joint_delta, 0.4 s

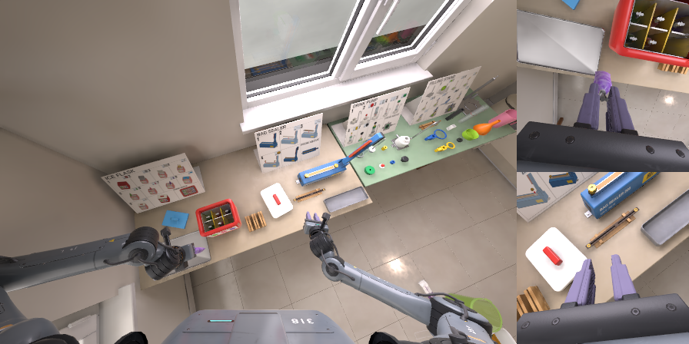R joints -7 47 -65 105 42 -45 -131, 323 -260 207, 63 -11 -77, -17 -99 0, 26. L joints 44 71 -100 138 -55 -52 -20, 172 274 319, 7 2 -100, 32 -95 1, 15. Torso joints 686. Base. Head 0 69. Camera 216 0 1073, 36 0 -93, 0 -100 0

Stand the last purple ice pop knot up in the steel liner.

R500500500500499500501500 L710323466516247630840496 B500500500
